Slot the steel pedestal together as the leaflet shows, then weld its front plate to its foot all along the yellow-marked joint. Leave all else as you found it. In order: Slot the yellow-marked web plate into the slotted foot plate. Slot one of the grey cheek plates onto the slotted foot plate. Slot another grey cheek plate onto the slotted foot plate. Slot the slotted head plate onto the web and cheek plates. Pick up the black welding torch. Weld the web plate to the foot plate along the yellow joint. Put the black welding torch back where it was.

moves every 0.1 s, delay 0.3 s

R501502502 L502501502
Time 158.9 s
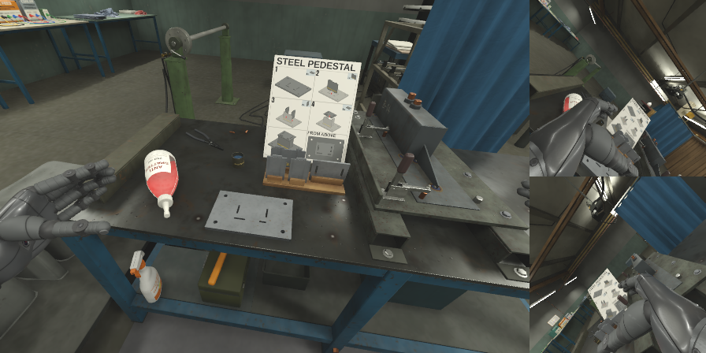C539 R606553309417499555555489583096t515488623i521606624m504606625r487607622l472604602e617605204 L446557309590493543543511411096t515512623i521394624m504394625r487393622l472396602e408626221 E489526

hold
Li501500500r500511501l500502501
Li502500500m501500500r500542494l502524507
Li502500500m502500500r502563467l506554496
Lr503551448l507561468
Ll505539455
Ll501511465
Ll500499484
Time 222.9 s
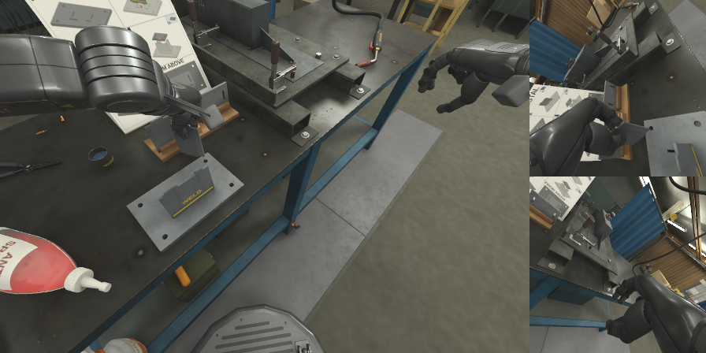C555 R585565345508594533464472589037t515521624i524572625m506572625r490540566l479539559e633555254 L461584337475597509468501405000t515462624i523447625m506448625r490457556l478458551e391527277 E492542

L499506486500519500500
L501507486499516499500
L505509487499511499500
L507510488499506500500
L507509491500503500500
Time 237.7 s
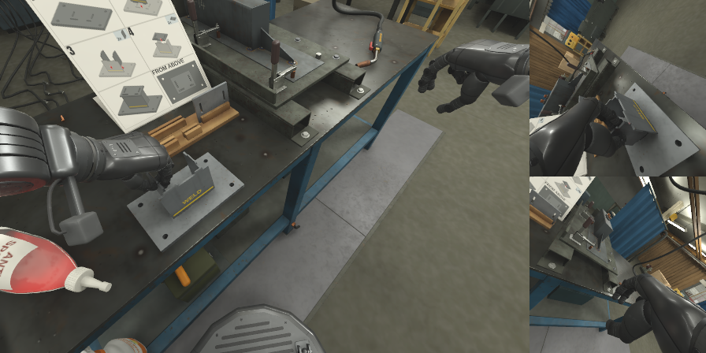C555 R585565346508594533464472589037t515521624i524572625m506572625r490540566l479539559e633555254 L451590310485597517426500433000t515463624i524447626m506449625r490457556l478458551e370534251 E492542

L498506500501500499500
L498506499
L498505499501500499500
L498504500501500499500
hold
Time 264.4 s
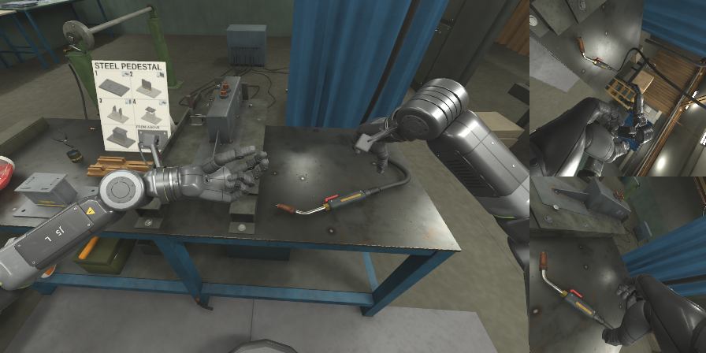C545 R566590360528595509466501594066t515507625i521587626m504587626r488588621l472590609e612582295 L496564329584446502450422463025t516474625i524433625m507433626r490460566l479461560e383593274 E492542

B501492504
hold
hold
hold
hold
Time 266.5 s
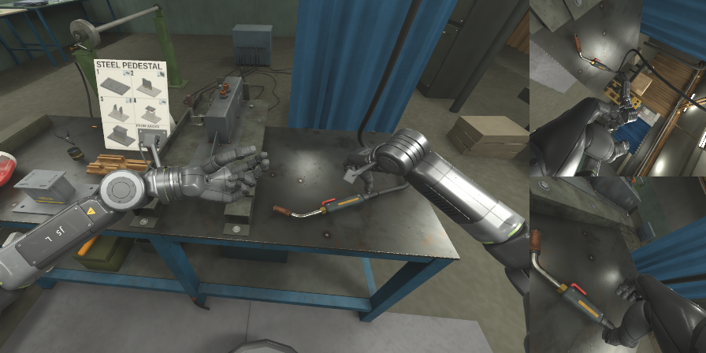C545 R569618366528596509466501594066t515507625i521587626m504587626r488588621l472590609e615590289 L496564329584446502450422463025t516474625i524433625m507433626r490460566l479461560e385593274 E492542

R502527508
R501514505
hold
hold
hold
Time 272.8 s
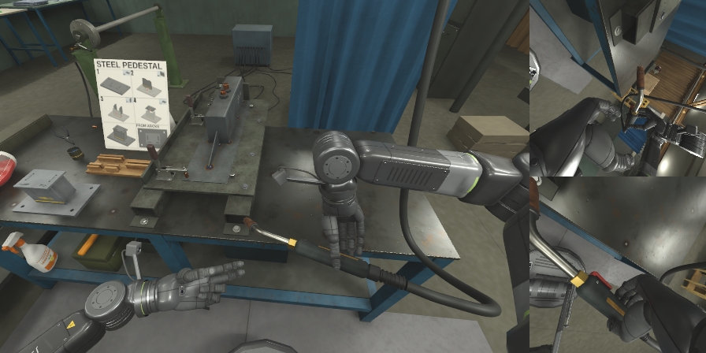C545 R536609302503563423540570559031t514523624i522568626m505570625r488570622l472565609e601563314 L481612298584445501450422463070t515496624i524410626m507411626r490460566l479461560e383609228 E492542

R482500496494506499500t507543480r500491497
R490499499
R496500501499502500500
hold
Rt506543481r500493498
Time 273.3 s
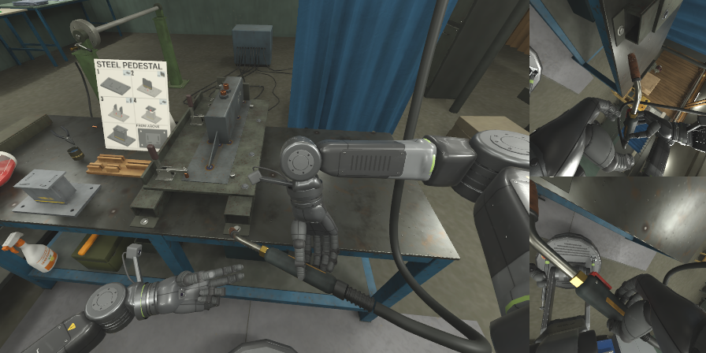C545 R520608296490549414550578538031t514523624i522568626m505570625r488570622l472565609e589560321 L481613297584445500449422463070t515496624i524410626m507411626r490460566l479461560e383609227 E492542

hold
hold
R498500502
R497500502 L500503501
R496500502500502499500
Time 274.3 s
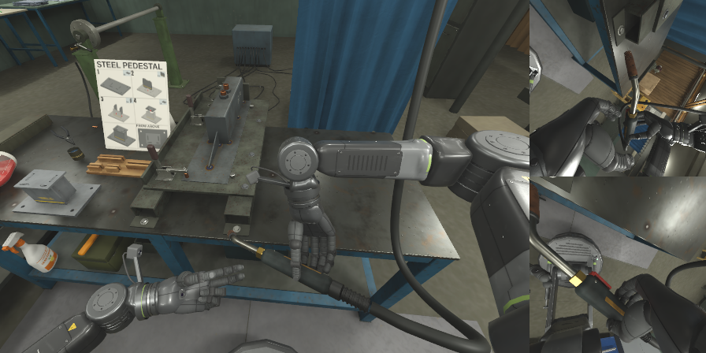C545 R519608296488549414551578537031t515524624i522569626m505570625r488570621l472565609e588560322 L481613297584445500449422463070t515496624i524410626m507411626r490460566l479461560e383610227 E492542

B501502500
B502508500
B504515500
B505523501
Ri497473489 B507531501
B509538501
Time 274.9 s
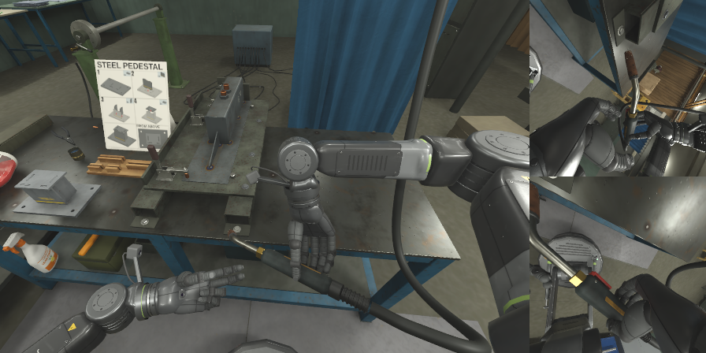C545 R518608296488549414550578537031t515524624i522569626m505570625r488570621l472565609e588560322 L481613297584445500449422463070t515496624i524410626m507411626r490460566l479461560e382610227 E492542

B511544501
Rt508543480i501474490 B512549502
B513555502
B514560502
B515564502
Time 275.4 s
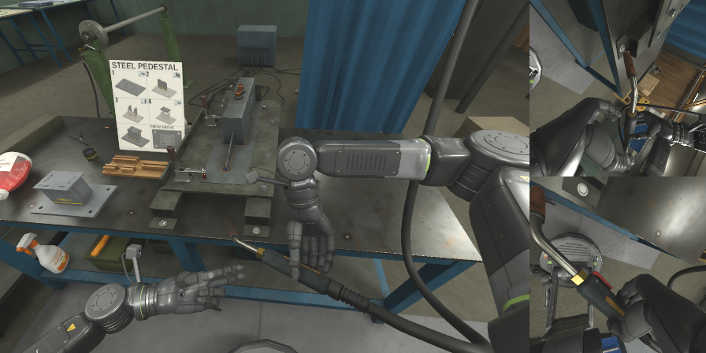C545 R518608296488549414550578537031t515524624i518569625m504569625r488569621l472565609e587560322 L480613297584445500449422463070t515496624i524410626m507411626r490460566l479461560e382609227 E492542

Rt506543481i502473490r501494499 B516567502
B516569502
B517572503
B517573503
B518573502
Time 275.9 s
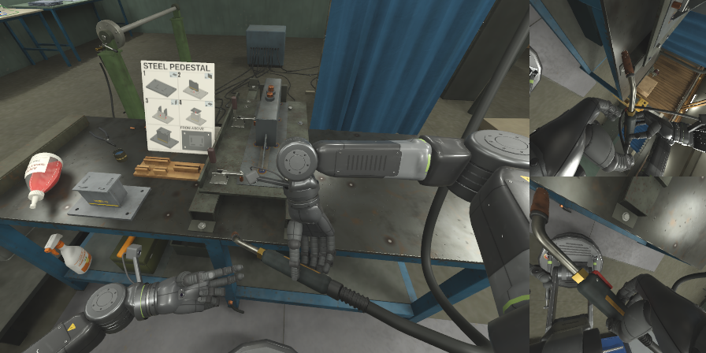C545 R518608296488549414551578537031t516524624i519569626m504569625r488569621l472565609e588560322 L481613297584445500449422463070t515496624i524410626m507411626r490460566l479461560e383610227 E492542

B517571502
B517571502
Rt505542481l501497500 B516568502
B515565502
B514561502
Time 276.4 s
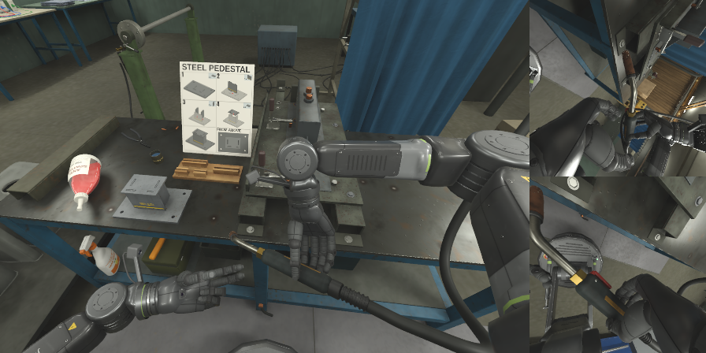C545 R519608296488549413551578537031t516524624i522569626m505570625r489570621l472565609e588560322 L481613297584445500449422463070t515496624i524410626m507411626r490460566l479461560e383610227 E492542

R499500502 B514556502
Rl501499499 B513551502
B511545502
B509539501
B508532500
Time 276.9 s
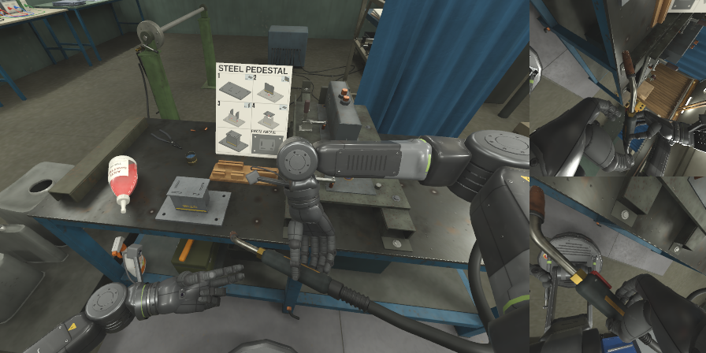C545 R519608296488549414551578537031t516524624i522569626m505569625r489570621l472564610e588560322 L481613297584445500449422463070t515496624i524410626m507411626r490460566l479461560e383610228 E492542

B506525500
B505517501
B503509501
hold
R500500502499501500500
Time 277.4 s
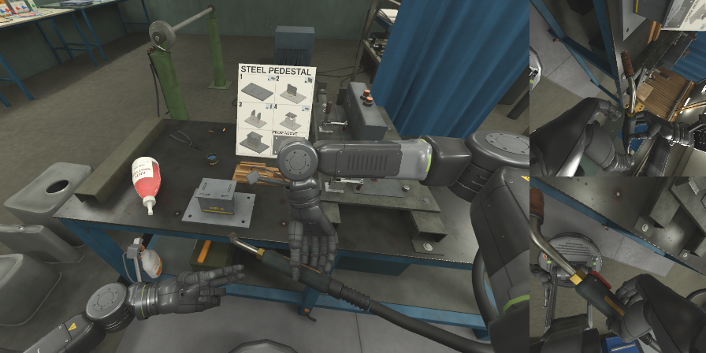C545 R519608296488549414551578537031t516524624i522569626m505569625r489570621l472565609e589560322 L481613297584445500449422463070t515496624i524410626m507411626r490460566l479461560e383610228 E492542

hold
hold
Rt504542482i498472490m500484494l502499500
R497500502
Rl499499500
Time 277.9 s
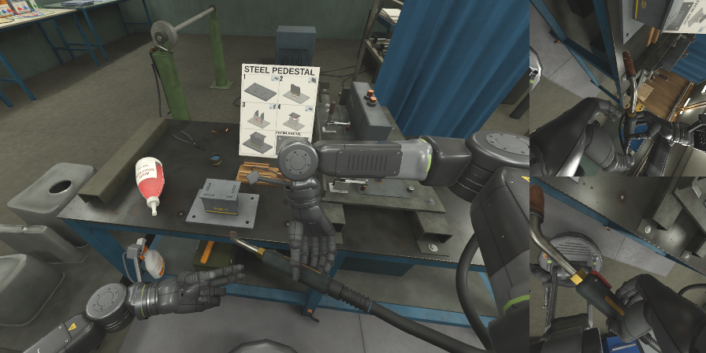C545 R519608296488548413550578537031t516524624i522569626m505570625r489570621l473564609e588560322 L481613297584445500449422463070t515496624i524410626m507411626r490460566l479461560e382610228 E492542

hold
hold
R499500502 L499501502
hold
hold
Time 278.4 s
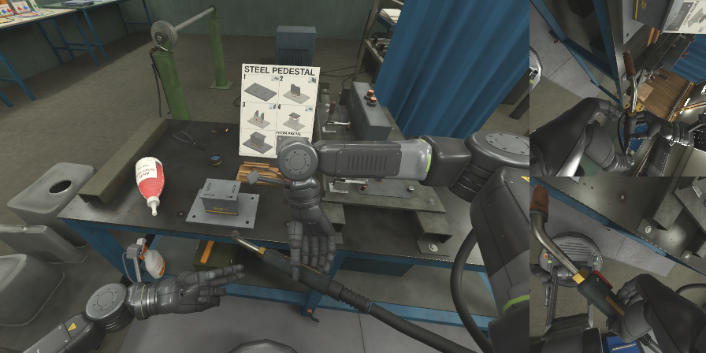C545 R519608296488548413550578537031t516524624i518569626m504569625r488569621l473563609e588560322 L481613297584445500449422463070t515496624i524410626m507411626r490460566l479461560e383610228 E492542

L499502501
hold
hold
hold
hold
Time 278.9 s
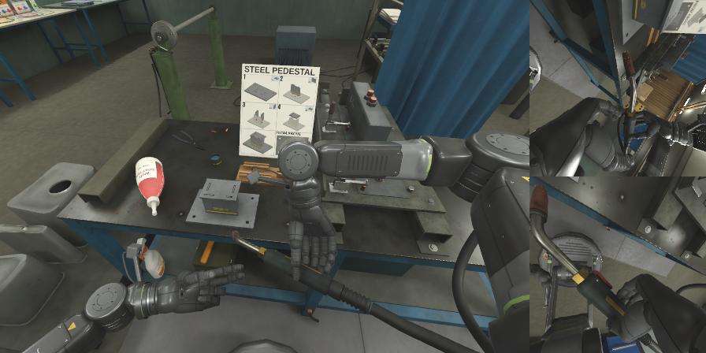C545 R519608296488548413550578537031t516524624i518569626m504569625r488569621l472563609e588560322 L481613297584445500449422463070t515496624i524410626m507411626r490460566l479461560e383610228 E492542

Rt504542482r500495499l501500500
R498501503 L501504504
R497504507501502500500 L505508509
R496509513502503500500 L512515519
R494515521504505501500 L520523531501501500500
R493519526504505501500 L528529540
R493520528504505501500 L533532541500500501500
R494518524503504501500 L534528534499499501500
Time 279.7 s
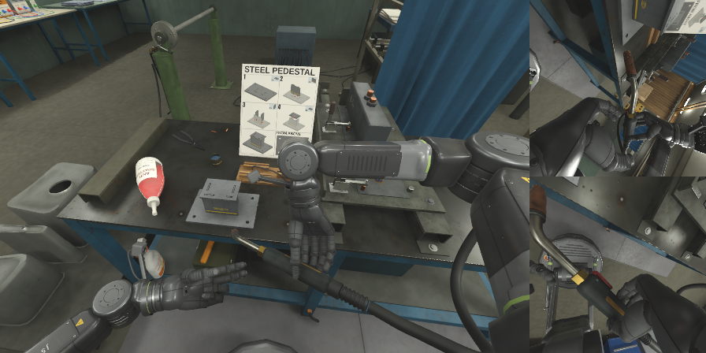C545 R519610298487550414551578537031t515524624i518569626m504569625r488570621l472564609e588561322 L483615300584445500449422463070t515496624i524410626m507411626r490460566l479461560e385612231 E492542

R495515518 L531519525
R496511513 L527509517499499500500
R496507509501501500500 L522500510
R497504507 L517496506
L512495503
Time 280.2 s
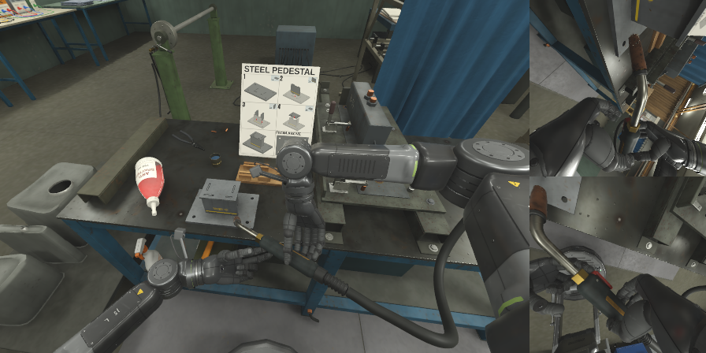C545 R516619309480554418551577538031t515524624i518569626m504569625r488570621l473564609e586564322 L498627316584445500449422463070t515496624i524410626m507410626r490460566l479461560e402624245 E492542

L507498502
Rt503542482l500498500
hold
hold
hold
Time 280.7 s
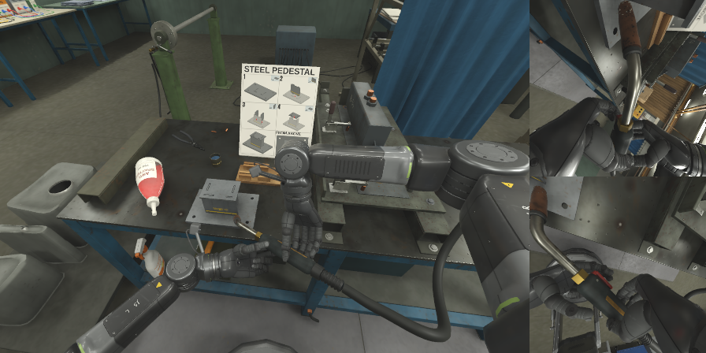C545 R516621311480555419551577539031t515524624i518569626m504569625r488570621l473564609e586565322 L506625319584445500449422463070t515496624i524410626m507410626r490460566l479461560e406625250 E492542

Rl500499500
Lt500497501i500499500m500501500
R498502503 L499504503t500493501i500503500m500505500
R499504505500501499500 L500507505t500494500
R499507506 L500509506t500497500m500505500
R499507507501501499500 L501510507t500498500i500503500m500505500
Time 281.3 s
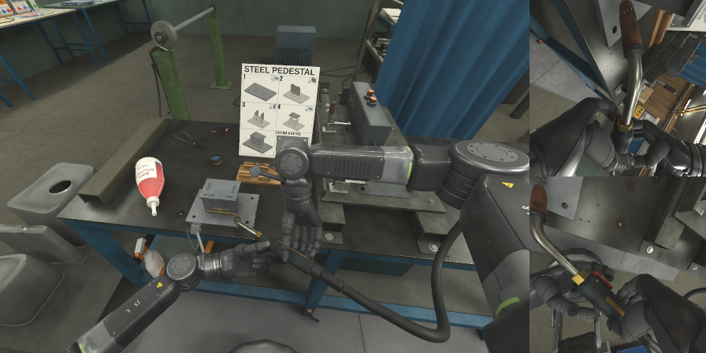C545 R516621311480555419551577539031t515524624i518569626m504569625r488570621l472564609e586565322 L507625319584445501449422463069t515494624i524410626m507411626r490460566l479461560e406625250 E492542

R499507507501501499500 L500509506t500497500i500503500m500505500
R499506507 L500508506500499500500i500504500m500505500
R499504505500501499500 L500507504t500497500i500504500m500505500
R498503504 L500506503499499501500t500496500i500504500m500506500
L500505503499500501500t500501500i500505500m500506500
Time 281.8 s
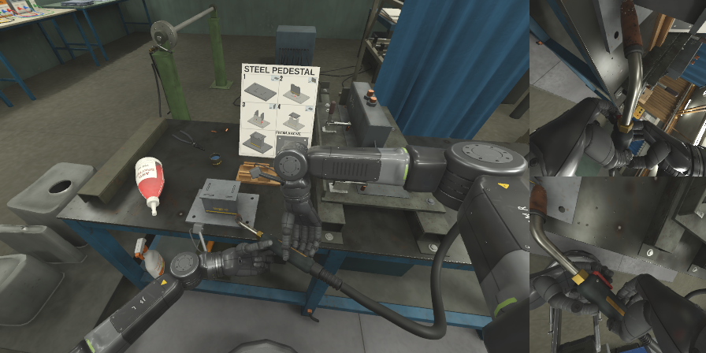C545 R516624313481556419552575540031t515524624i518569626m504569625r488570621l472564609e585566322 L507628321584445501449422463055t515488625i524415626m507419626r490460566l479461560e408626251 E492542

Li500505500m500506500
Li500506500m500506500
Li500506500m500503500
Li500506500m500500499
L499502501t501499500i500507500
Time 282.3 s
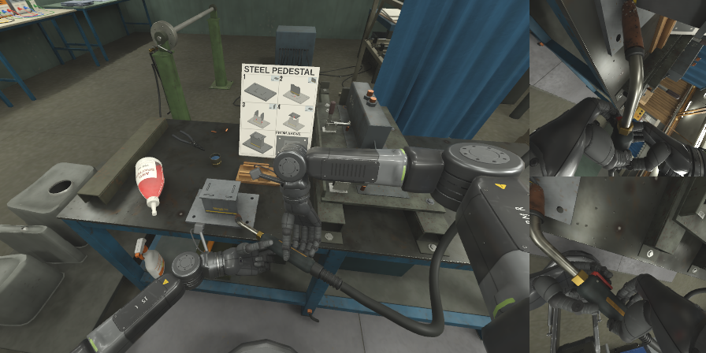C545 R516625313481556419552575540031t514524624i518569626m504569625r488570621l472564609e584566323 L507629322584446502450421463049t514489625i524423626m507427626r490460566l479461560e409626252 E492542

Li500507500
L498502501t500498500i499502500m500501500
R497500503 Lt501479497i498510497m499510497r500500498l500500498
L498502501t503461491i497518494m499518494r500500497l500500497
R497500503t505542482m500485494r500495500 Lt505453484i497523491m499521491r500500497l501500497
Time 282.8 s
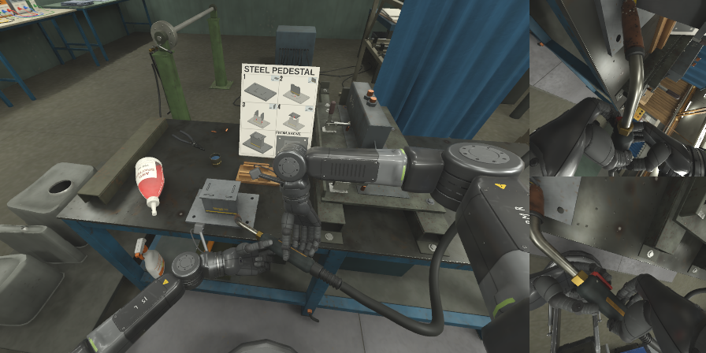C545 R516625313481556419552575540031t514523624i518569626m504569625r488570621l472564609e584566322 L507629322584446502450421463046t515490625i525430626m507428625r490460566l479461560e409626252 E492542

L497504502r500500497l501499497
R497500503 Lt505453483i497525491m499521491r500500497
R497500503t506542482i502472489r500493499l500498499 Lr500500497l500500498
L497505501m500521492r500500497l500500498
R497500502 Ll500500498
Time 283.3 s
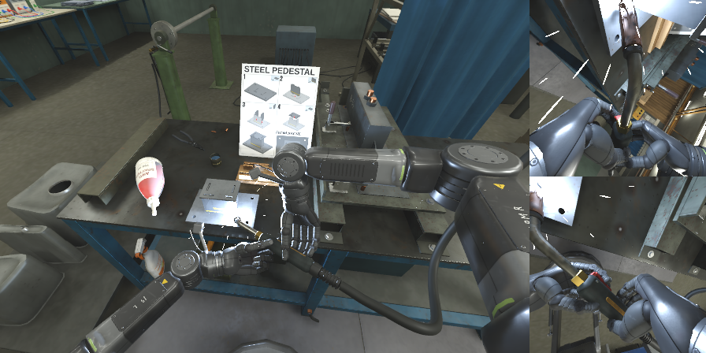C545 R515625314481556419552575540031t513524624i518569626m503569625r487570622l472565609e584567323 L507629322584445501450422463037t515484624i523433625m506432624r490460562l479460556e409626252 E492542

R496500502i499474490r500492498l500498500 L498504501i497522492r500499497l500499498
L498504502
R496499503
L498503502r499499499l500499499
Rt506542482l500501500
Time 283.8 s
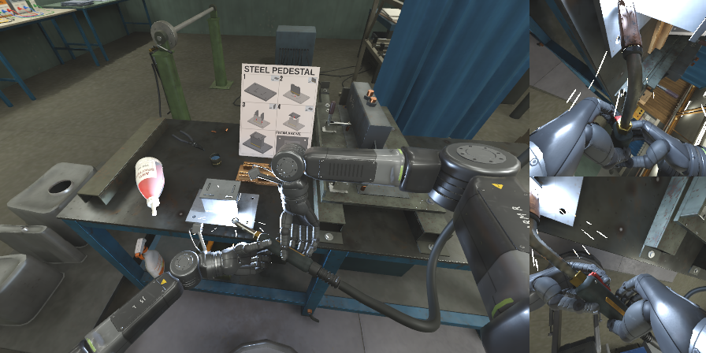C545 R515625314481556419552575540031t513524624i521569626m504570625r487571622l472563609e584567323 L506629322584446501450422463036t515485624i524434625m507433624r490460558l479460553e409626251 E492542

R496500502 L498504501
L498504502r500498499l500499499
R496500502l500499500 L497504502
hold
R496500503
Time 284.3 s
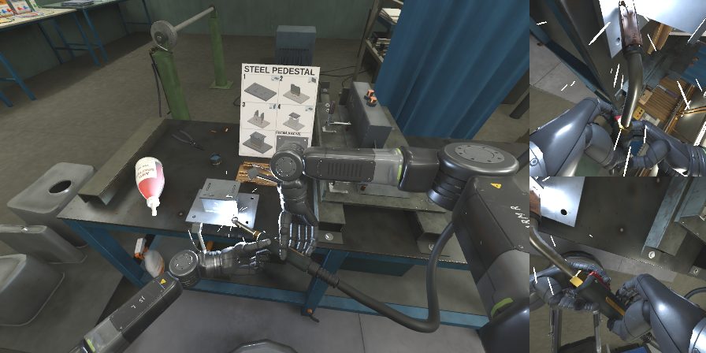C545 R514625314481556419552575540031t513524624i520569626m504570625r487571622l471563609e583567323 L506629322584445501450422463036t515485624i525434625m507433624r490459557l478459551e408626251 E492542

L498503502
R496500502t507542482l501500500
L498503501
R496500502 L498503501
L498503502
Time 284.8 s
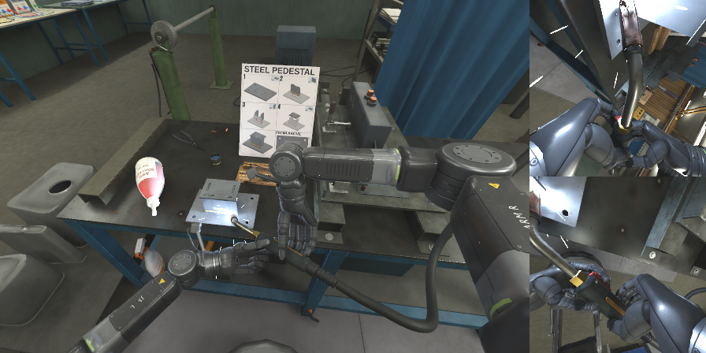C545 R514625314481556419552575540031t514524624i520569626m504570625r486570622l471563609e582567323 L505629322584445501450422463036t515485624i525434625m507432624r490457556l478458551e408626251 E492542

R496500503 L498504502
L498503502
R496500503 L498503502
L498503501
L498503502
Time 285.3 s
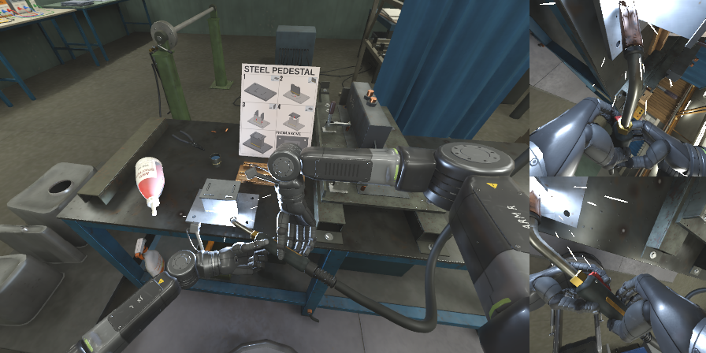C545 R513625314481556419552575540031t514524624i520569626m504570625r486570622l471563609e582567323 L505629322584445501450422463036t515485624i525434625m507433624r490457556l478458551e408626251 E492542

R496500503 L498503501
L498503502
hold
R497500502 L498503501
R496500502
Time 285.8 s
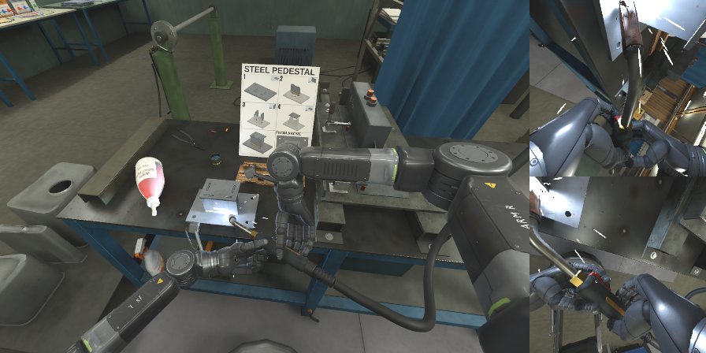C545 R512625314481556419552575540031t514524624i520569626m504570625r487570622l471563609e581567324 L504629322584446501450422463036t515485624i525434625m507432624r490457556l478458551e407626251 E492542

L498504501
R496500503 L498503502
L498503502
R496500503t508542482r501491498l502499500 L498503502
hold
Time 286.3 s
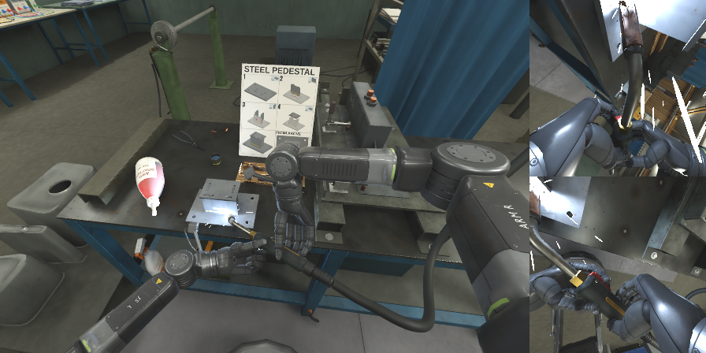C545 R512625314481556419552575540031t514524624i520569626m504570625r487570622l471563609e581567324 L503629322584445501450422463036t515485624i525434625m507432624r490457556l478458551e407626251 E492542

R496500503 L498503501
L498503501
R496500503
R496500503 L498503501
hold
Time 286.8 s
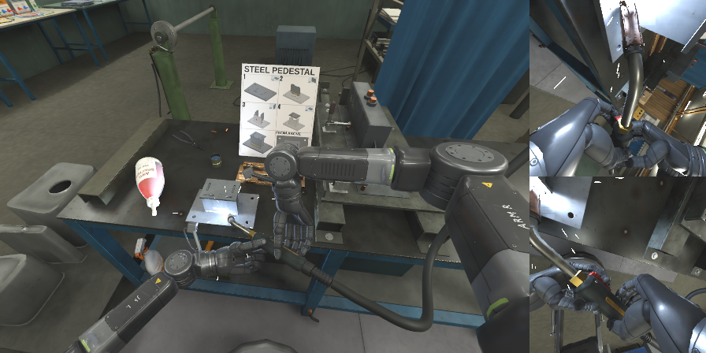C545 R511625314481556419552575540031t514524624i520569626m504570625r487570622l472563609e580567324 L503629323584446501450422463036t515485624i525434625m507432624r490457556l478458551e407626251 E492542

R496500503 L498503501
hold
R496500503
L499503501
R496500503 L498503502
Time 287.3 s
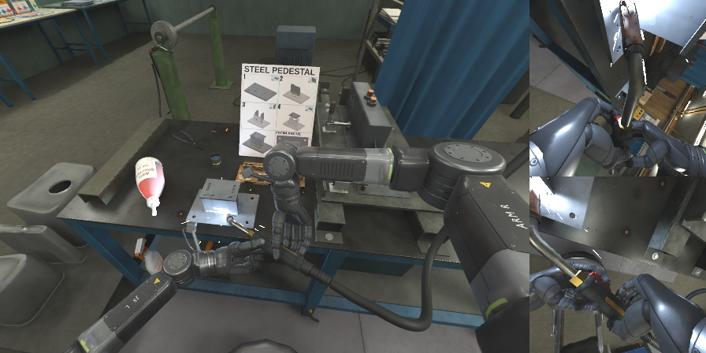C545 R511625314481556419552575540031t514524624i520569626m504570625r487570622l472563609e580567324 L502629323584446501450422463036t515485624i525434625m507432624r490457556l478458551e407626251 E492542

R496500503
R496500503 L498503502
hold
R496500503 L498503501
hold
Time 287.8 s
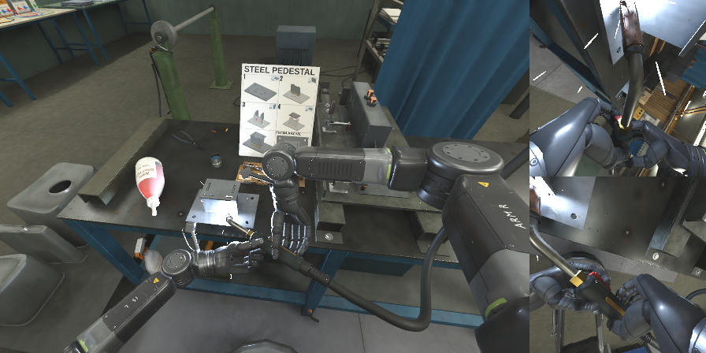C545 R510625315481556419552575540031t514524624i520569626m504570625r487570622l472563609e579567324 L502629323584445501450422463036t515485624i525434625m507432624r490457556l478458551e406625250 E492542

R496500503 L498503501
R496500503
hold
L499503501
R497500503
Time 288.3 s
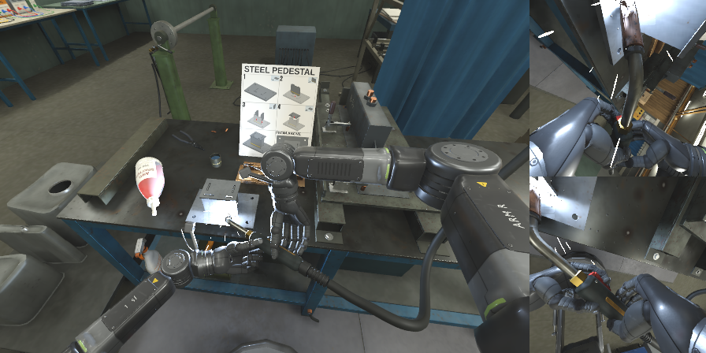C545 R510625315481556419552575540031t514524624i520569626m504570625r487570622l472563609e579567324 L501629323584445501450422463036t515485624i525434625m507432624r490457556l478458551e406625250 E492542

hold
R497500503
hold
hold
R497500503i500473489l503499500 L499503502
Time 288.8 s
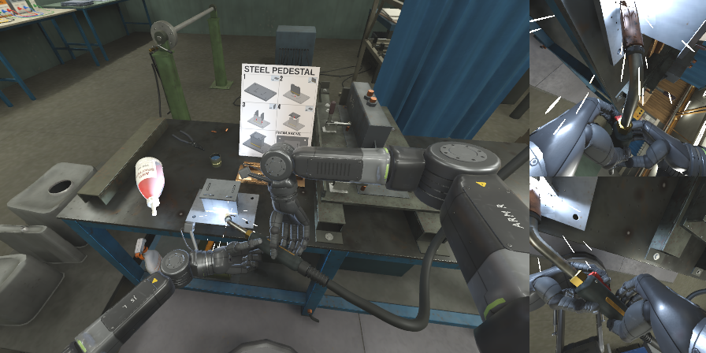C545 R509625315481556419552575540031t514524624i520569626m504570625r487570622l472563609e578567325 L501629323584445501450422463036t515485624i525434625m507432624r490457556l478458551e406625250 E492542

R496500503
L498503502
R496500503i497474490
R496500503 L499503501
R496500503 L499503501
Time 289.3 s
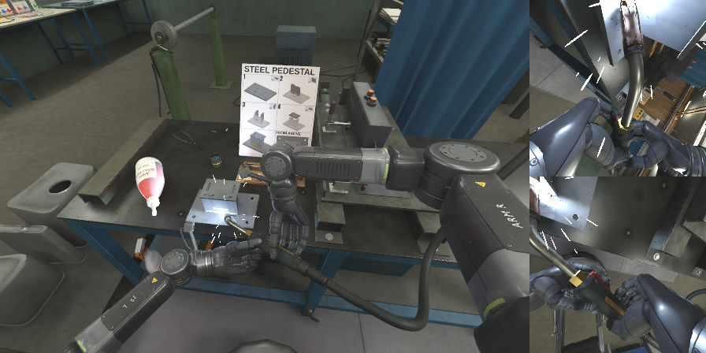C545 R509625315481556419552575540031t515524624i523569626m504570625r487570622l473562609e578568325 L500629323584446501450422463036t515485624i525434625m507432624r490457556l478458551e406625250 E492542

R496500503
R496500503 L498503501
R495500503
L498503501
R496500503
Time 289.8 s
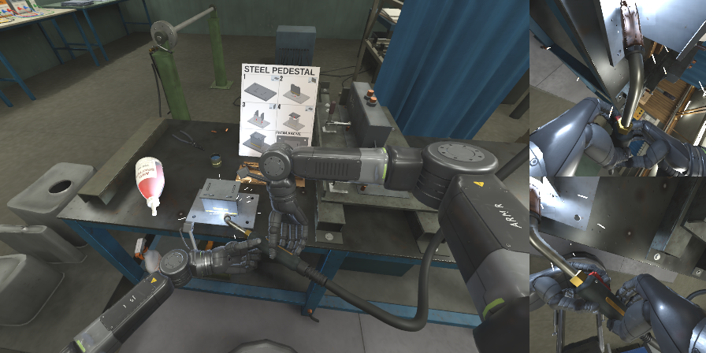C545 R509625315481556419552575540031t514524624i520569626m504570625r487570622l472562609e578568325 L500629323584445501450422463036t515485624i525434625m507432624r490457556l478458551e406625250 E492542

R496500503 L499503501
L498503502t504453482m498520493
R496500504
R496500504
L498503501
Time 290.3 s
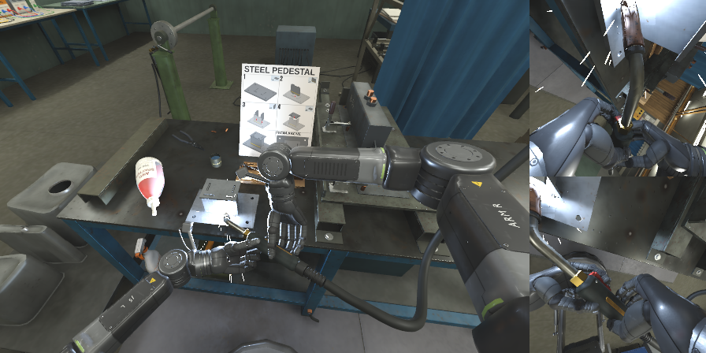C545 R508625315481556419552575540031t514524624i520569626m504570625r487570622l472562609e577568325 L499629323584445501450422463036t515485624i525434625m507432624r490457556l478458551e406625250 E492542

R495500503
L498504501
hold
R496500504
R495500504 L498503501
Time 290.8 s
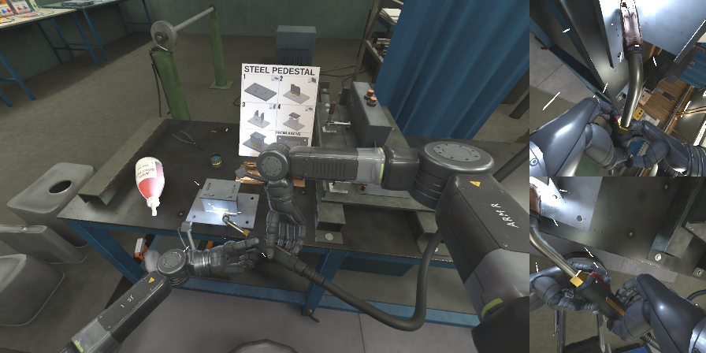C545 R507625315481556419552575540031t514524624i520569626m504570625r487570622l472562609e576568325 L499629323584446501450422463036t514485624i524434625m506432625r490457556l478458551e405625250 E492542

hold
L498503501
R496500504
L499503501
R495500504t509542482r501490497l502499500 L498503501
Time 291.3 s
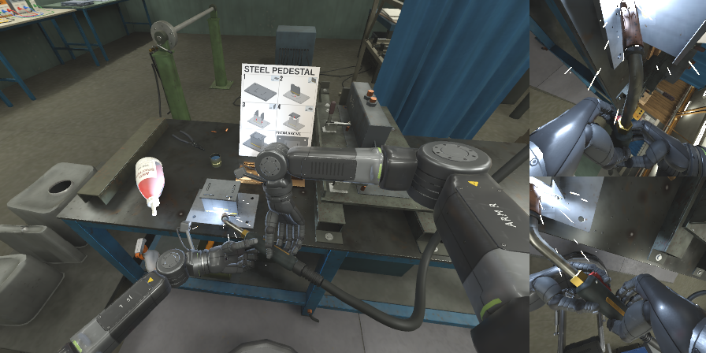C545 R507625315481556419552575540031t514524624i520569626m504570625r487570622l472562609e576568325 L498629323584446501450422463036t514485624i524434625m506432625r490457556l478458551e405625250 E492542

hold
L498503501
R496500504r501491497l501500500
R495500504 L499504501
L498504501
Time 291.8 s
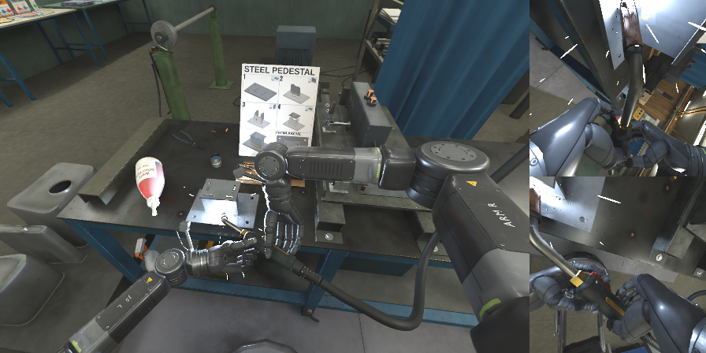C545 R506625315481556419552575540031t514523624i520569626m504570625r487570622l472562609e575568325 L497629323584446501450422463036t514485624i524434625m506432625r490457556l478458551e405625250 E492542

R495500504
hold
R496500504 L499503501
R495500504
L498503501
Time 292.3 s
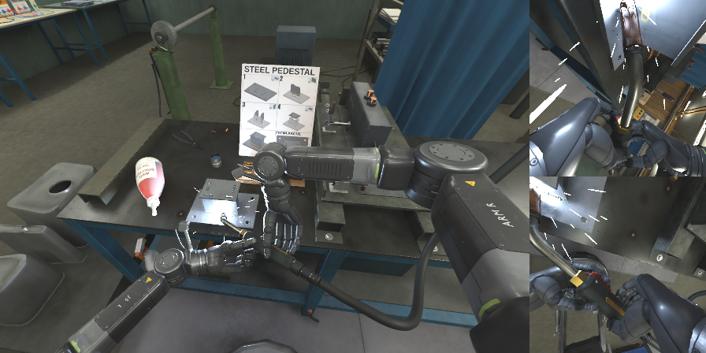C545 R506625315481556419552575540031t514524624i520569626m504570625r487570622l472562609e575568326 L497629323584446501450422463036t514485624i524434625m506432625r490457556l478458551e405625250 E492542

R495500504
L499503501
R496500504 L499503501
R495500504
L499503501
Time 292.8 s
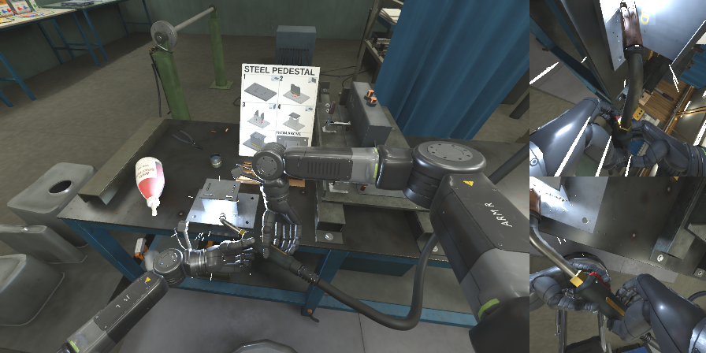C545 R505625315481556419552575540031t514524624i520569626m504570625r487570622l472562609e574568326 L496629324584446501450422463036t514485624i524434625m506432625r490457556l478458551e404624250 E492542

R495500504 L499503501
L499503501
R495500504 L499504501
L499503501
R495500504 L499503501
